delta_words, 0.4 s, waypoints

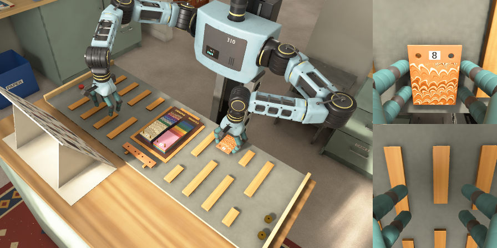R -257 770 835, 0 100 0, -78 0 63, 62, tips 18 -39 131, 19 39 131, -19 39 131, -19 -39 131. L 216 836 732, 0 100 0, -78 0 62, 57, tips 19 36 131, 19 -37 131, -19 -37 131, -19 36 131. Base. Camera 862, 5 71 70, 100 -6 0

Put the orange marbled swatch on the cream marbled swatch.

R right 0 open 1t500500500i500500500m500500500r500500500 L up 4 tipaway 0 close 18t500490499i500516498m500515498r500485498 B500500500
